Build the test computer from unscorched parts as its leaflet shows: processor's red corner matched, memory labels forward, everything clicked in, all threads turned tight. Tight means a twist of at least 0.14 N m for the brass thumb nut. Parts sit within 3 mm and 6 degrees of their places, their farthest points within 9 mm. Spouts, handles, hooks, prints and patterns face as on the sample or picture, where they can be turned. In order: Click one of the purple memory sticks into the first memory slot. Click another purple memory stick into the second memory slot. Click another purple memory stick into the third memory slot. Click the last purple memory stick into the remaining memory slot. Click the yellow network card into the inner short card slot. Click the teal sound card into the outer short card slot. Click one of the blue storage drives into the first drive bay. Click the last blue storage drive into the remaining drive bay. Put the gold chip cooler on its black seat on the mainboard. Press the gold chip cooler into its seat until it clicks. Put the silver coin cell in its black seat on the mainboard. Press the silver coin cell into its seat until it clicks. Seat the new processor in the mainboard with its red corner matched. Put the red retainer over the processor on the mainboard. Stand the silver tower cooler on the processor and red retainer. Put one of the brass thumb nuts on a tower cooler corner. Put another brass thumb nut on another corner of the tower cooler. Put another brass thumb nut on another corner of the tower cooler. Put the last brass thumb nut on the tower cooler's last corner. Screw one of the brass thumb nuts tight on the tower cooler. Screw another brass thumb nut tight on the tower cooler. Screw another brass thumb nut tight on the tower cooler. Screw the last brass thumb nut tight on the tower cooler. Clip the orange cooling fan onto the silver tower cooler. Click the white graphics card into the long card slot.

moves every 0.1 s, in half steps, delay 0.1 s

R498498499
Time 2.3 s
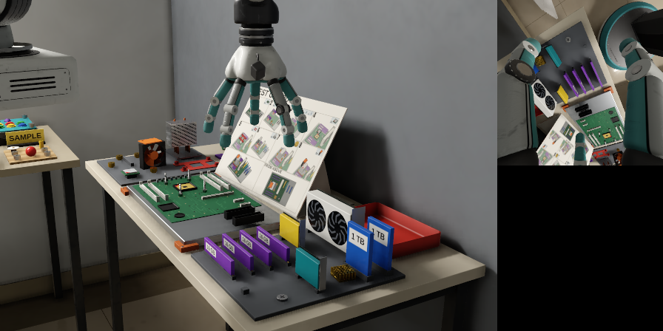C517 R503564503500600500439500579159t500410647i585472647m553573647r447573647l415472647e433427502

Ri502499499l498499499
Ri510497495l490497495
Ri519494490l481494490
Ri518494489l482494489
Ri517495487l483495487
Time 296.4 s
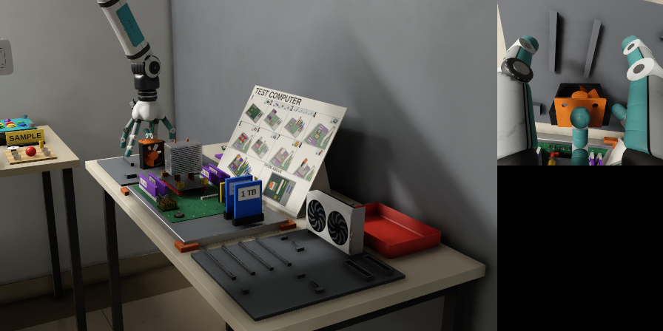C517 R419625695500600499596500474101t500407645i588471645m536549647r513483593l409471645e382478649

hold
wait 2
R500502500503502499500
R500506500
R499508497
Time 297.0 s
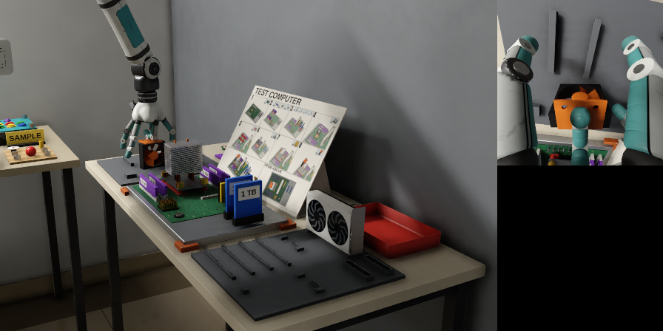C517 R419626695500600500596500473101t500407645i588471645m536549647r513483593l409471645e382479649

R501506498500502500500
Rr499501502
Rr498502505
Rr498502508
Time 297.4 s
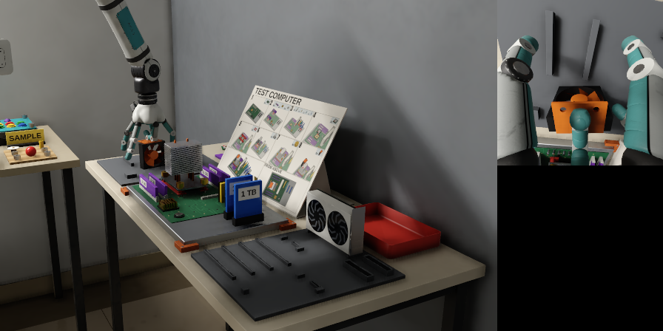C517 R419627695501600500596500472101t500408645i588471645m536549647r513482590l409471645e382480649

R498502495r498503510
R498504495r498503512
Rr498504512
Rr498504512
Rm498497500l491497494
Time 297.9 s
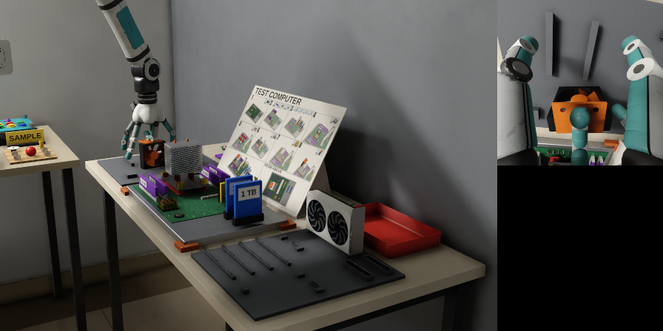C517 R419626695501600501596500472101t500407645i588471645m536549647r513483594l409471645e382479649

Rm489486501r498504510
Rm490487501r498503508l504501502
Rm490487501r497503507l523507510
Rm491487499r497503505l524507510
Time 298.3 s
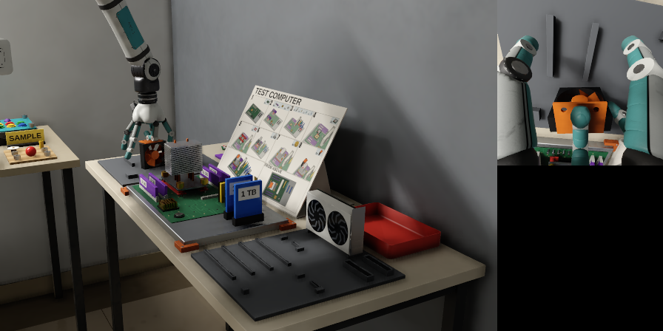C517 R419626695501600501596499472092t500407645i588471645m528539648r512483594l415473649e382479649

Rm491486499r498503504l522507507
Rm491486498
Rr501502505
Rr502502506l496499499
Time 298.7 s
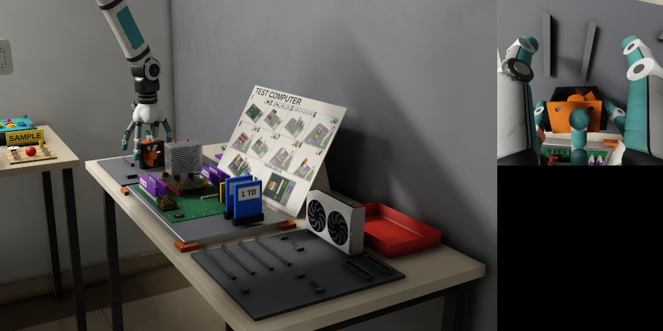C517 R419626695501600501596499472087t500407645i588471645m525533649r511483592l439480656e382479649

Rr503502506l491498498
Rr502501506
Rr499500500
Rt500499500r497500500
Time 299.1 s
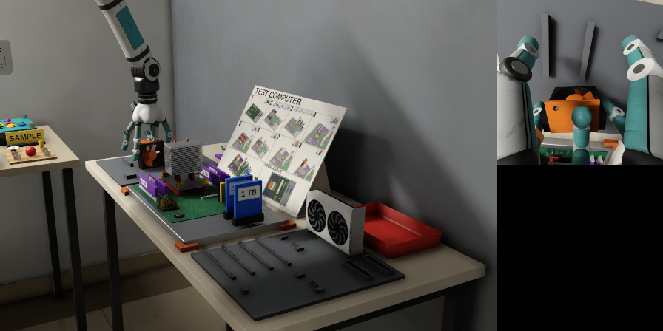C517 R419626695501600501596499472087t500407645i588471645m523530649r514482593l433478655e382479649

Rt500498500m495494498r495501500
Rm496496499r496501503l499500500
Rm497498499r496502505
Rm496497500r499502509l502500500
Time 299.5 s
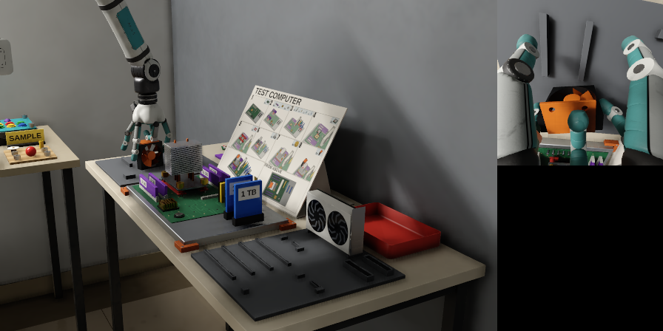C517 R419626695501600501596499472085t500405645i588471645m522528648r511483590l430477654e382480649

R498496495m496495499r501503511l502499500
R498480495t500502500r502500503
R500458489500492500500m495492498r504501501l499499499
R507430481500478500500m495492498r503499497l498499499
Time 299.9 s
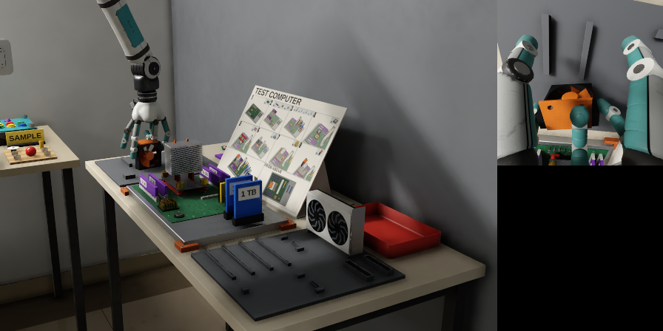C517 R419622695501600501597499474080t500407645i588471645m519524648r512484595l432476654e382475648

R515420467500458500500m495493498r500500498l497499499
R523430453500434500500t500498500
R529448443500420500500m498497499r499500499
R532464440498414499500t500501500
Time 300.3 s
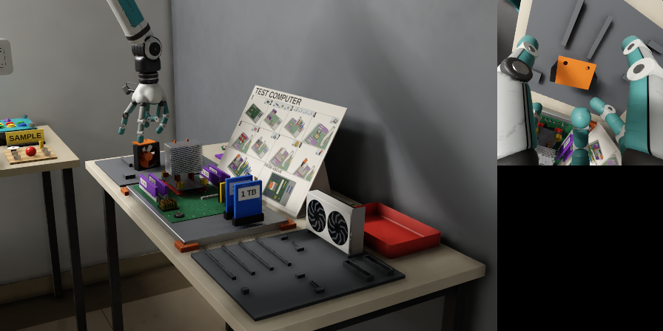C517 R424607685501600501598499520076t500406645i588471645m514518646r513483593l430476653e382462640

R533474438498412499500t500502500
R530476439498412499500t500501500
R530476439498412499500
R530476439498412499500
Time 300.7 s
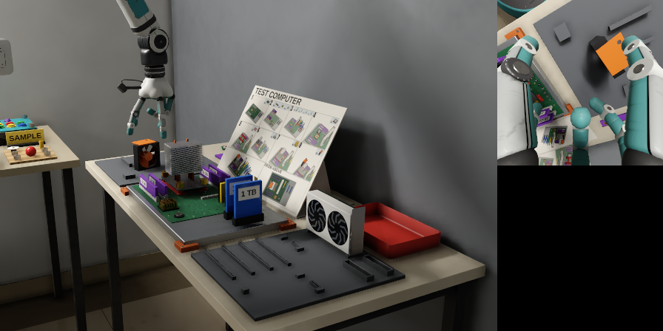C517 R430602674501600501570499571075t500407645i588471645m514517646r513483593l430476653e385458634

R533476438500414500500
R533476438500414500500
R531476437498412499500
R530476439498412499500
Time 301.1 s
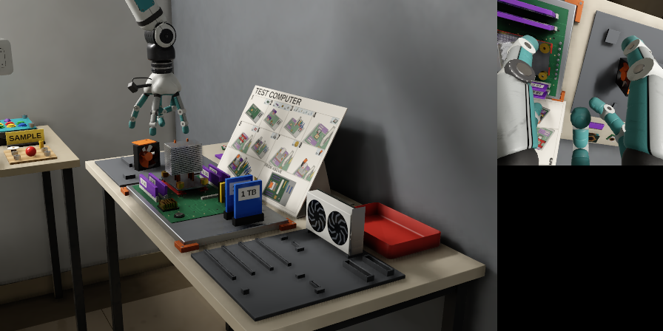C517 R437597660500600501511499599075t500407645i588471645m514517646r513483593l430476653e387453625

R530478439500412500500
R530480439501412498500
R530488439501412498500
R532500440498414499500
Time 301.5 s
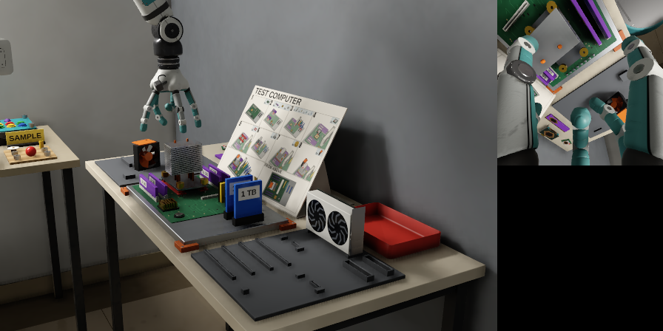C517 R445593645500600502439499579075t500407645i588471645m514517646r513483593l430476653e390449615

R529520447498422499500
R520546460500442500500
R510556474501464498500
R505546487501482498500
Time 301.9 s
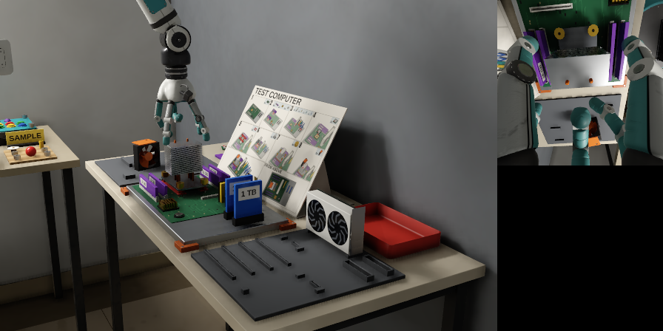C517 R450600637499600501412499547074t500408646i588471645m514517646r513483593l430476653e395453612

R500530496
R498512499
hold
hold
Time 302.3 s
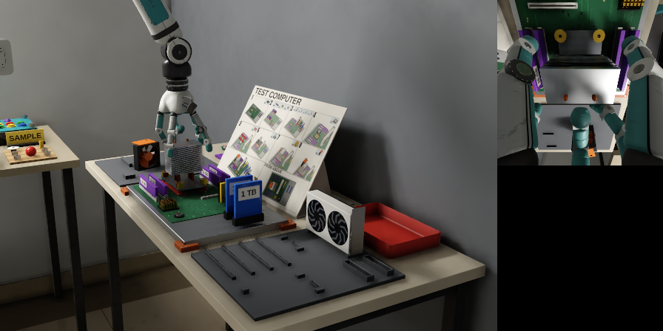C517 R450606636500600501409499542075t500407645i588471645m514517646r513483593l430476653e399458613

hold
Rt500493496m507511500l490498495
Rt500501500m508513502
Rt500502501m509514502
Rm510515502l500501498
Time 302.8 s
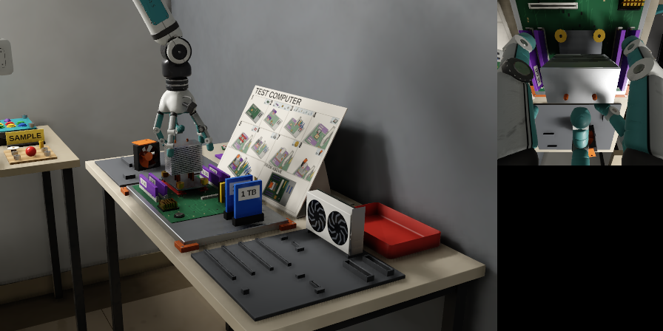C517 R450606636500600501409499543084t500407645i588471645m521528647r513483593l421474649e398458613

Rm510514501l504502500
Rm510514500l506502500
Rm509512499l507502500
Rl507502500
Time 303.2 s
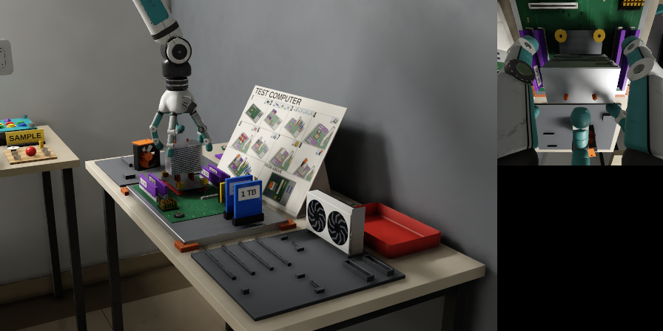C517 R450606636500600501409499543097t500408645i588471645m532545648r513483593l428476649e398458613

Rl507502499
Rl507502499
Rl507502499
Rl507502498
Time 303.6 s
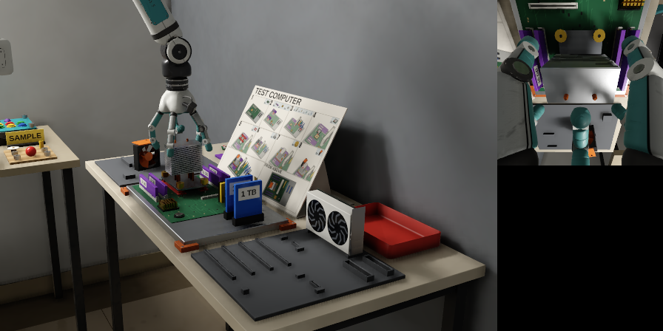C517 R450606636500600501410499543100t500408645i588471645m536549647r513483593l437479648e398458613

R499496497t500499500
R498482499t500498500
R497462503
R488434515500498500500
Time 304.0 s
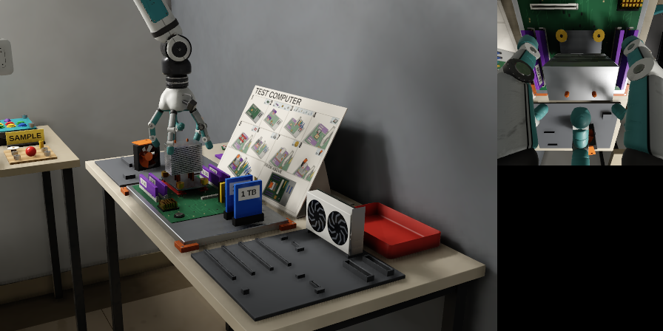C517 R450603636500600502410499543102t500406645i588471645m536549647r513483593l442481646e398457612

R476416534500494500500
R458430563498490499500
R442460589497488501500
R436488604499486502500
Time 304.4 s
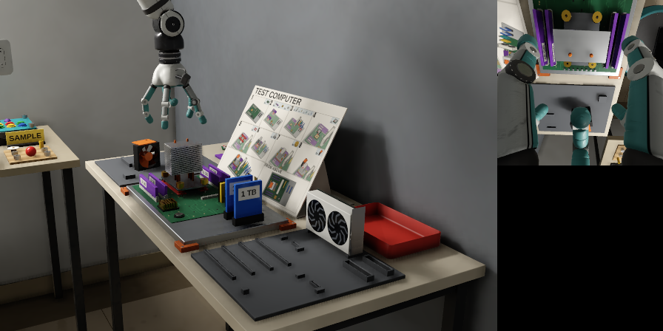C517 R442588650500600500407500536102t500406645i588471645m536549647r513483593l442481646e386446617

R434508608500484500500
R433520605500484500500
R436526599500486500500
R443544585502488501500
